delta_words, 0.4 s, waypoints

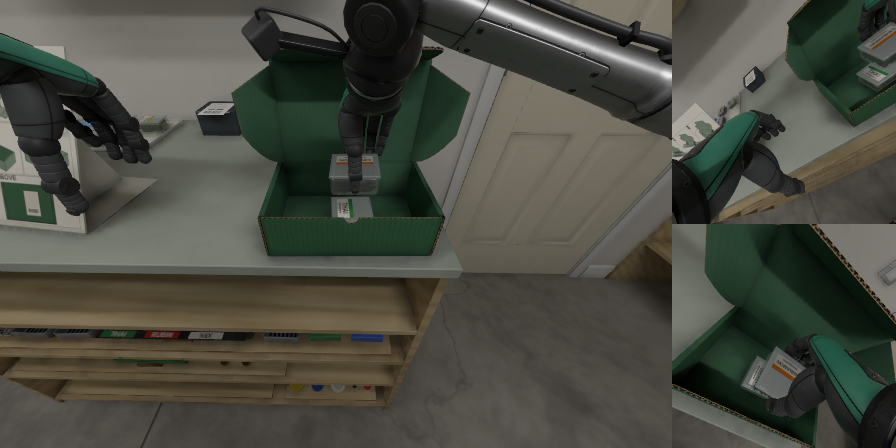R 27 187 347, 1 100 -1, 1 1 100, 66, tips 15 6 125, 21 88 125, 4 88 125, -13 87 122, -27 87 110. L -239 133 239, 0 100 0, 0 0 -100, 83, tips 15 2 125, 21 -96 126, 4 -96 125, -13 -96 121, -28 -97 106. Base. Head 0 24. Camera 1172, 0 65 76, 100 0 0

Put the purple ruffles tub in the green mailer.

R left 7 down 51 away 17 tipaway 1 close 14t500514499i500492500m500496500r500498500l500500500 L right 1 tipaway 0 close 1t500500500i500501500m500501500r500500500l500500500 B500500500
